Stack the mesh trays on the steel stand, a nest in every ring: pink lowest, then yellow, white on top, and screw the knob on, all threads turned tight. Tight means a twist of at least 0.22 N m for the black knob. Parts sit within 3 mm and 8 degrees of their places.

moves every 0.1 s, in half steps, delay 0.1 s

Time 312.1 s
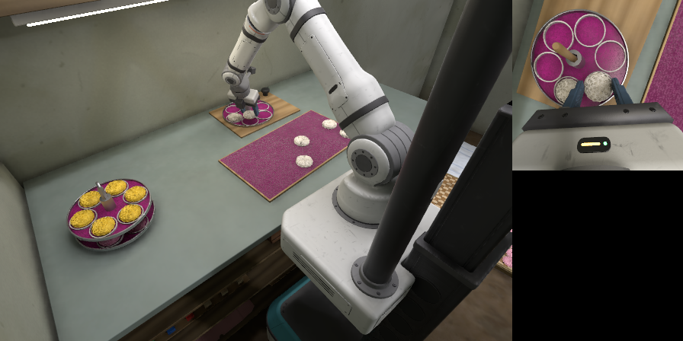C542 R486660512519591538589500455052e515541437

R500500500
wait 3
R500508500
R500516500
R499524499
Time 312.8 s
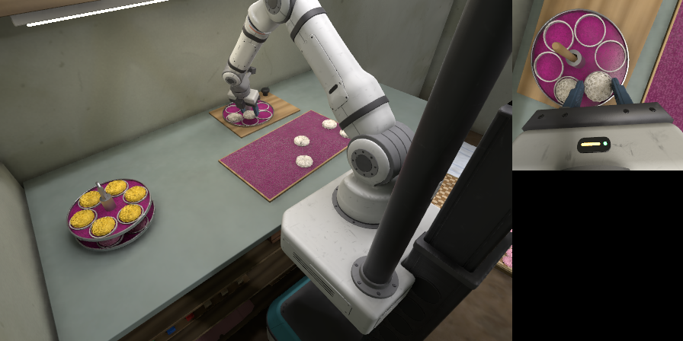C542 R486661512519591538589500455052e515541437

R500526497
R501522499
R500516500500500500508
hold
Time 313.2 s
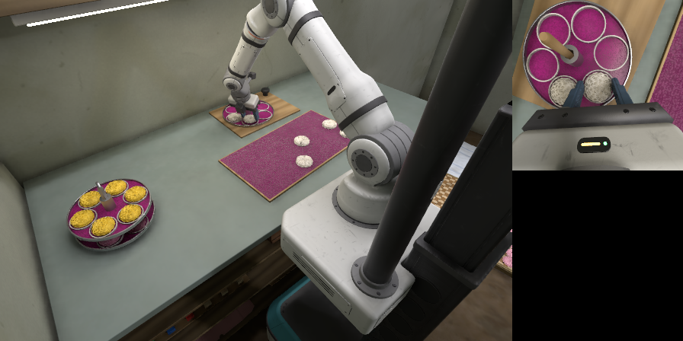C542 R486666512519591538589500455052e513544439

R500502500
hold
hold
hold
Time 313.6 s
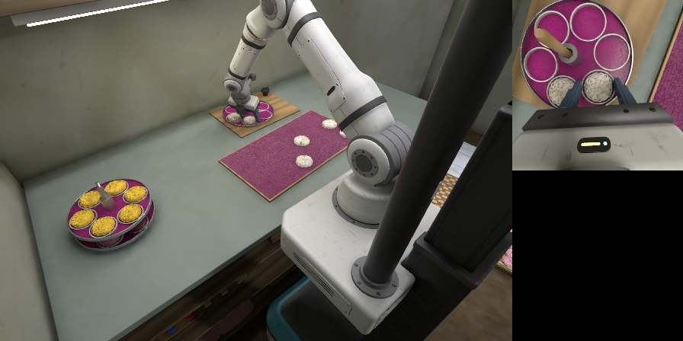C542 R486667512519591538589500455060e513544439

R500486500
R503472497500502500512
R522458482500508500500
R545458463500514500500
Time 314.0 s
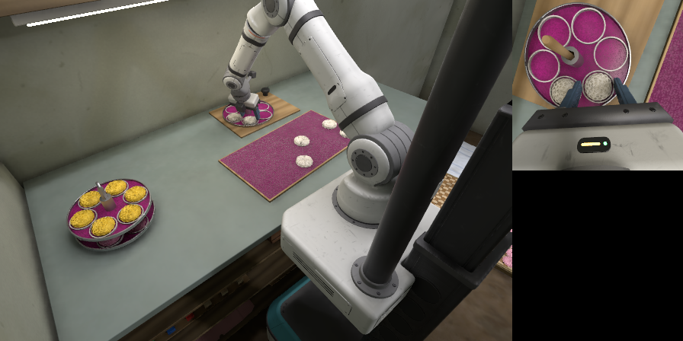C542 R488662511519591537588500453064e515541437

R568468446500522500500
R583484435499526499500
R589494429499528499500
R590496428500528500500
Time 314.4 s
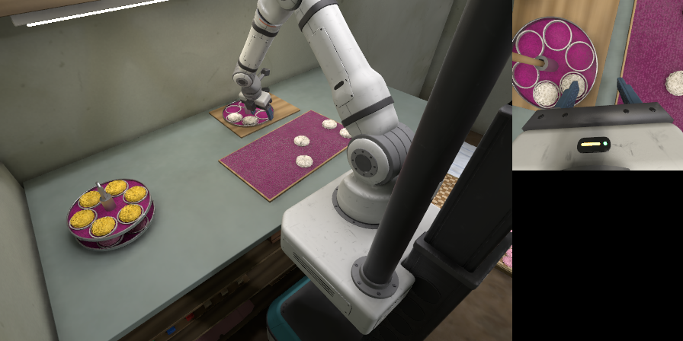C542 R501658501525591534581500441072e520533433

R590496428500528500500
R590496428499526499500
R589496429499526499500
R587496431499526499500
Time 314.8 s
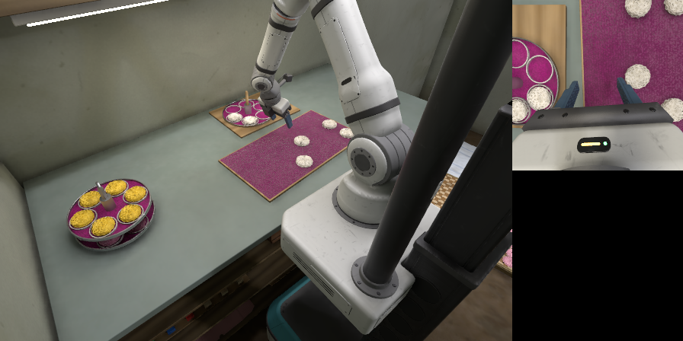C542 R519657486530591529568500427072e527526427

R576502440500524500500
R561508450500520500500
R540514468499514499500
R520516483
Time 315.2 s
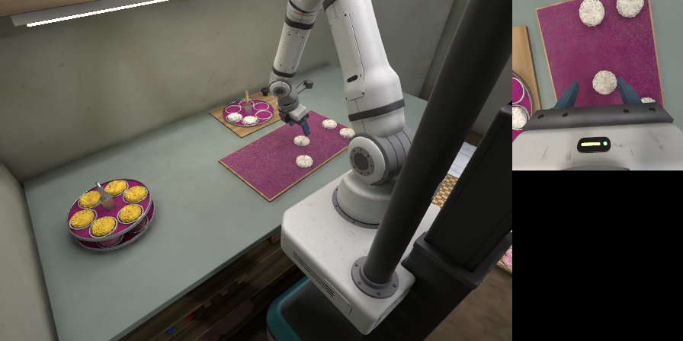C542 R534657475534591524556501417072e534521424

R508512494
R503506497
hold
hold
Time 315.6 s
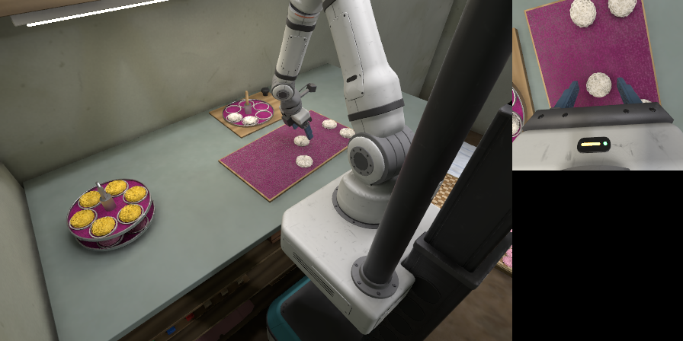C542 R536659473535591523555500416072e534522425

hold
R500510500500500500497
R503520500
R503530500
R503534500500500500497
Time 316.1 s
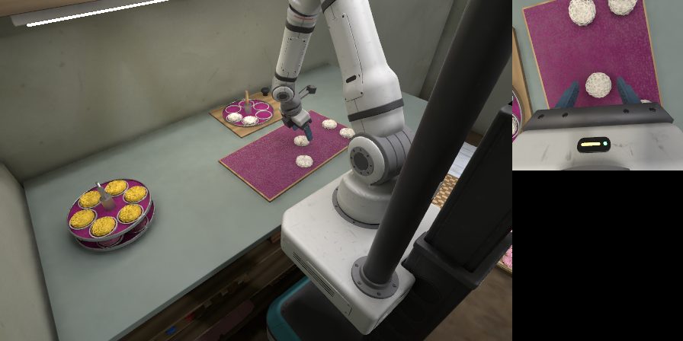C542 R536661473535591523555499416069e533523427

R503530500
R503520500500500500497
hold
R501502499
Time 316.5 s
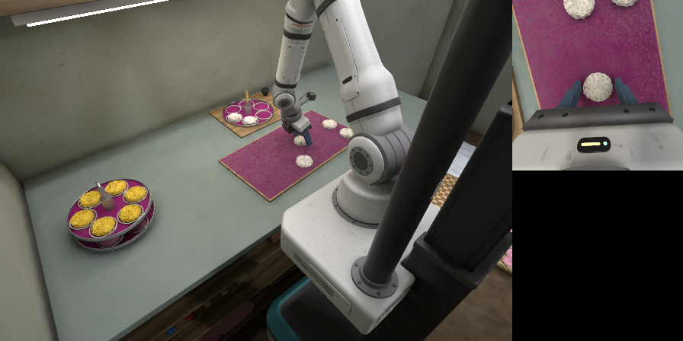C542 R536667473536591523555499416063e531527431

hold
R500500500500500500497
hold
R500500500500500500497
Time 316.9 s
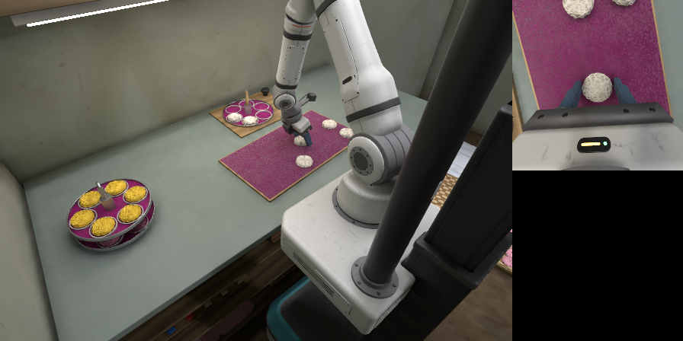C542 R536667473535591523555499416060e531527431

hold
R500500500500500500497
hold
R500500500501500501497
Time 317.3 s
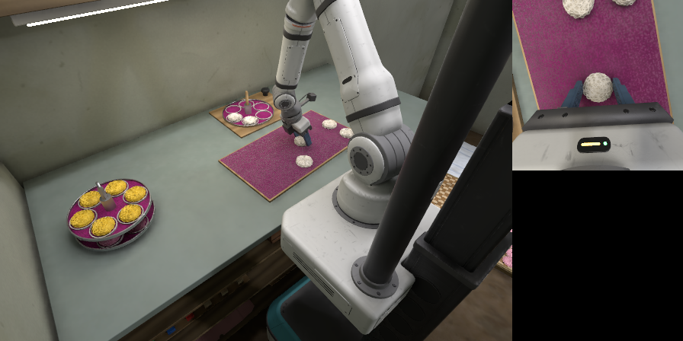C542 R536668473535591523555499416056e531527431

hold
R500500500500500500497
hold
R500500500500500500497
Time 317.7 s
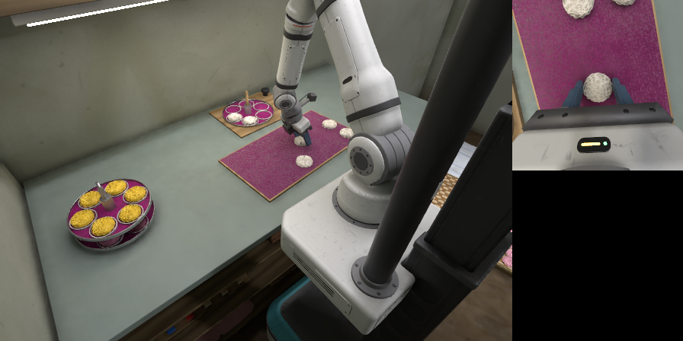C542 R536668473535591523555500416054e531527431

hold
R500500500500500500497
R500492500
R500478500
R488462508
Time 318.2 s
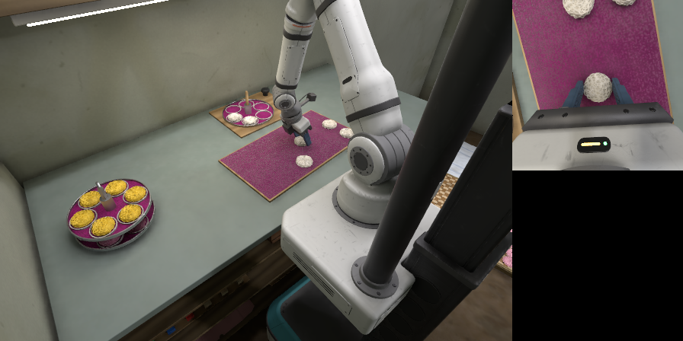C542 R536667473535591523555500416053e532526430

R466452520500500500497
R438458535500498500500
R416476548
R403492555500496500500
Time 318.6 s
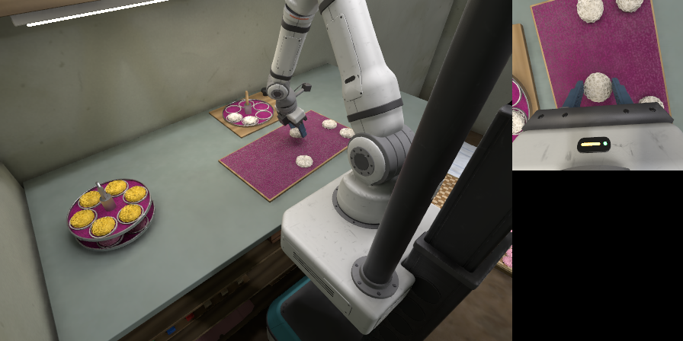C542 R530659477535591523555500417053e531523426

R398498559
R399498557
R399498557500498500500
R401498558500496500500
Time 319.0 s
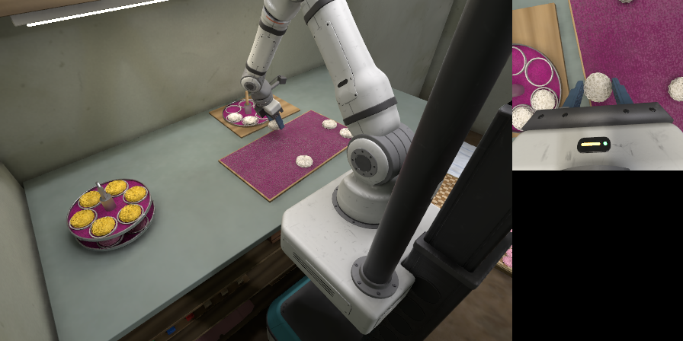C542 R510658488535591524556500417053e522530429

R402498560501496501500
R405496562501496501500
R405496565
R410498572500496500500
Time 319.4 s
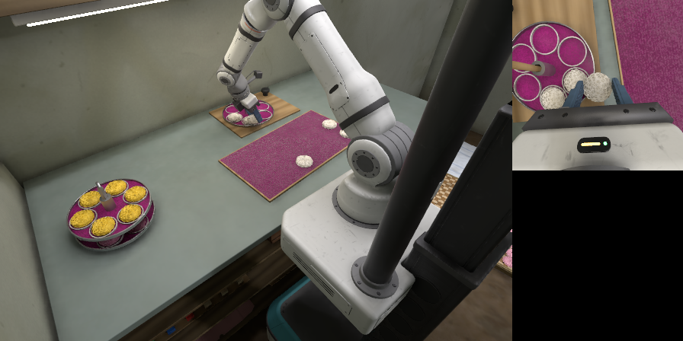C542 R490657500535591524558500419053e512540434

R416498578
R429498587501496501500
R448498599
R471500600501496501500
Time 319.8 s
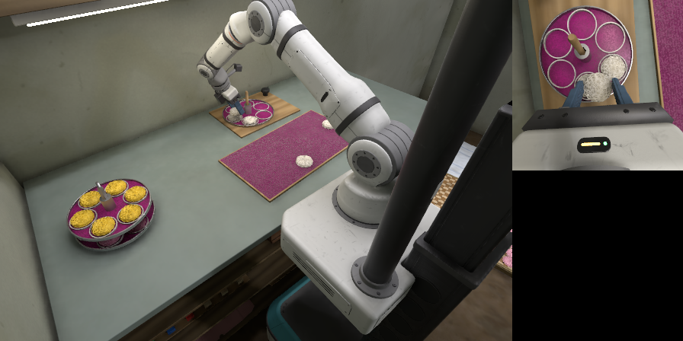C542 R472657516534591525560499420053e504555441

R489506593
R496512570
R500516541
R499514518
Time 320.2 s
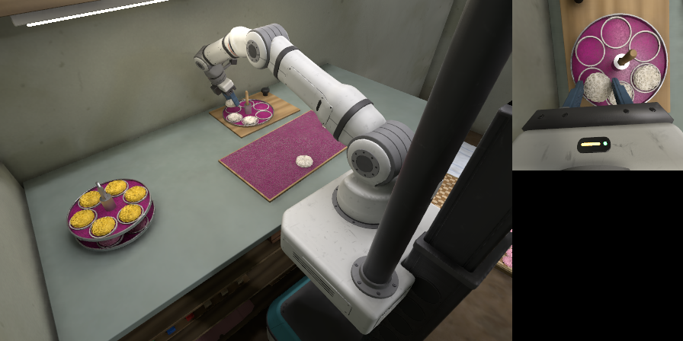C542 R468659534534591525561499421053e502574450

hold
R500502503
hold
hold
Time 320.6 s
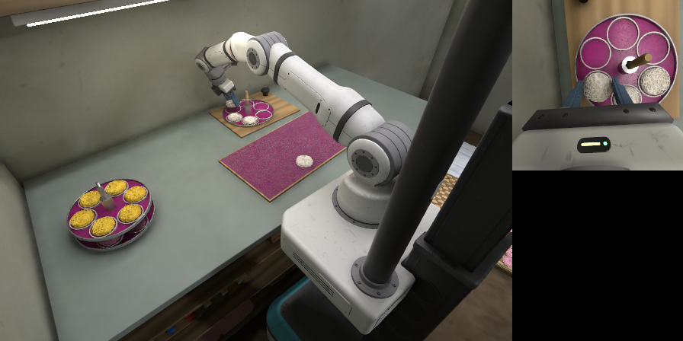C542 R468661536533591526561500421053e502577451

hold
R501506501
R501514501
R501522501
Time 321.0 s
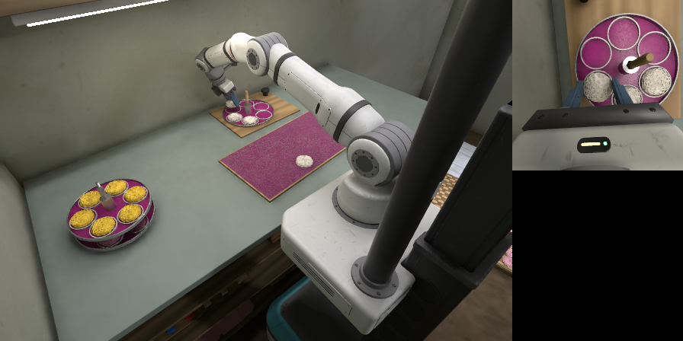C542 R468661536533591526561500421053e502578451

R501522501
R501518501
R501514501500498500508
hold
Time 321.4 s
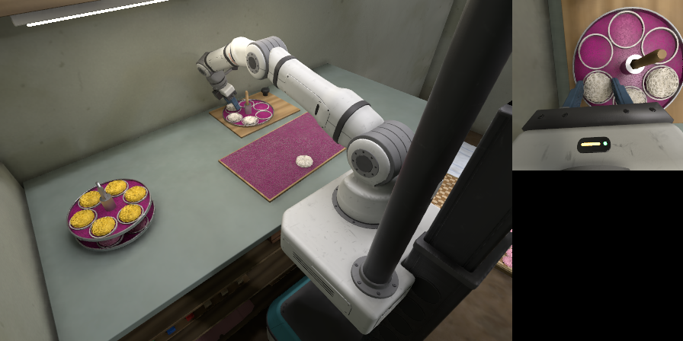C542 R468666537533591526562500421053e502581452

R500502500500500500500
hold
hold
hold
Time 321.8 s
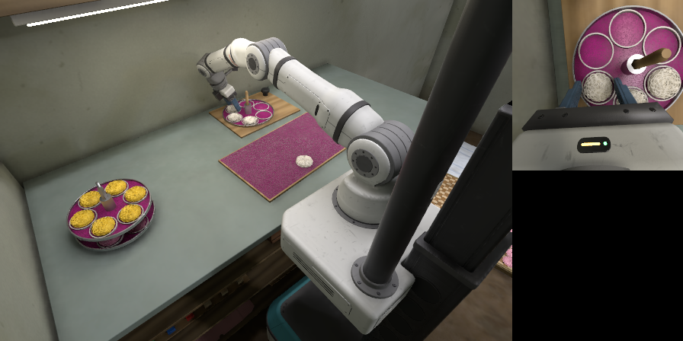C542 R468666537533591526562500421061e502581452

R501486499
R501470496499502501511
R504450474497508503500
R510444450497516506500
R515458419495524509500
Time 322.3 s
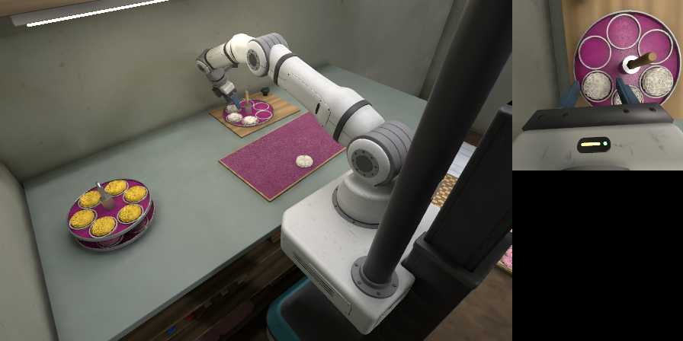C542 R469660534533591524559500419072e503571450

R522482398493528510500
R538498396493528510500
R558500404493528510500
R580500424493530510500
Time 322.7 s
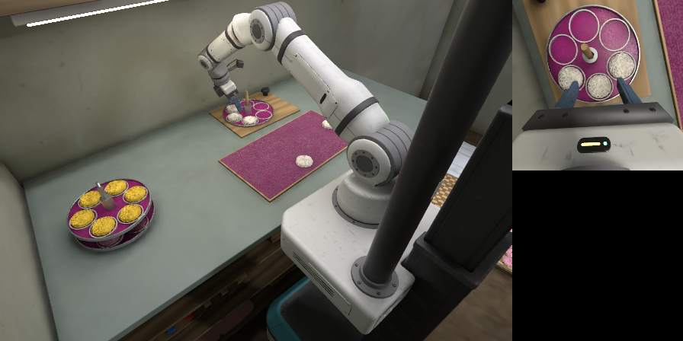C542 R473656517531594516545500411072e506556444

R595502443495530512500
R606502461495528512500
R610500471495528512500
R611500479496528510500
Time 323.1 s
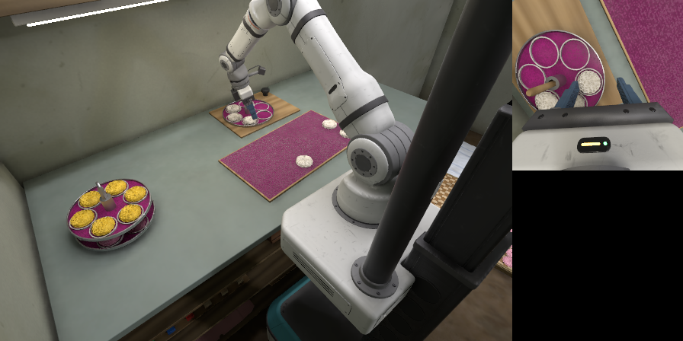C542 R491656504525597507526500403072e517541440

R611502485498528511500
R611502491498528511500
R613500492499528510500
R612500493499528510500
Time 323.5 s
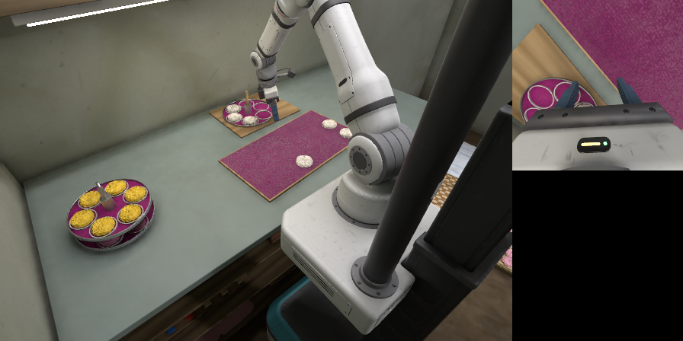C542 R517656501517599500504500400072e535532440

R610500495501528511500
R612500496501528511500
R612500496502528510500
R612500496502528510500
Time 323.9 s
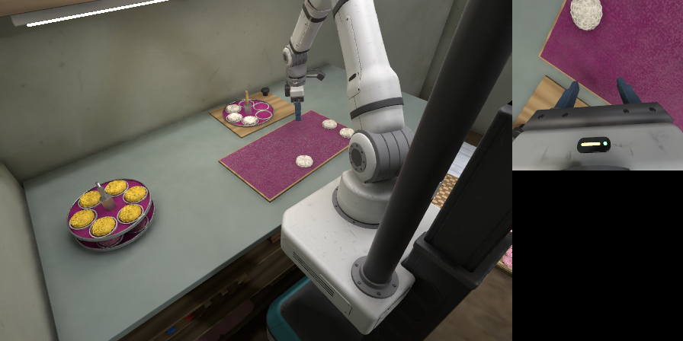C542 R539657500509600498484499401072e549529440

R609502496503526511500
R598508497503522508500
R579514496503518506500
R548518498502512504500
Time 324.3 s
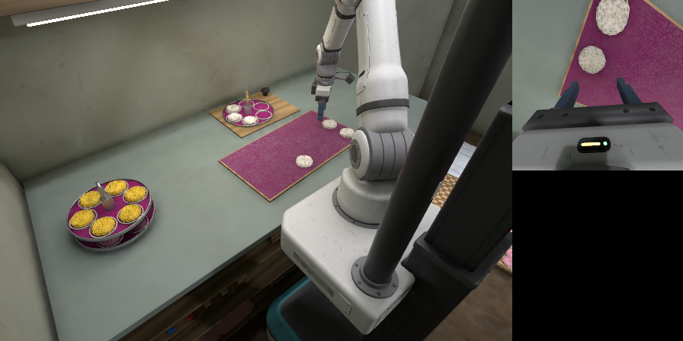C542 R558657500502600499469500405072e559528440

R525516499501508501500
R508510500
R503504500
hold
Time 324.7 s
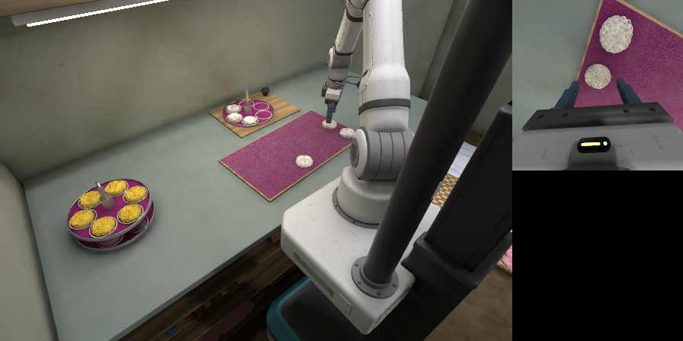C542 R565660499500600500462500407072e563529441

hold
hold
R500510500500500500497
R499520501
R497530500
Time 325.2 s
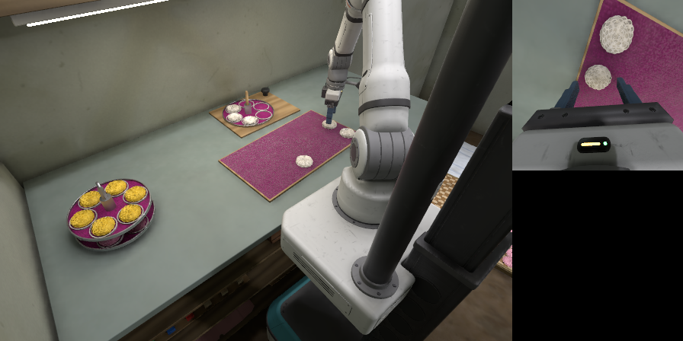C542 R565662499500600500462500407071e563529441

R497534500500500500497
R499530499
R500520500500500500497
R500508500
